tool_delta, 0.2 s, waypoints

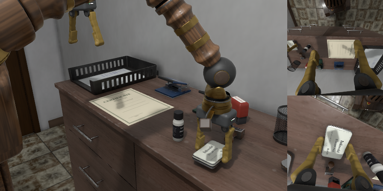R 165 404 590, 0 100 1, -71 -1 71, 63. L -178 153 808, 3 100 -1, -81 3 59, 100. Camera 442, -1 38 92, 100 3 0

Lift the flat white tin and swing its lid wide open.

R497542426476486476487 L484509511530494495500
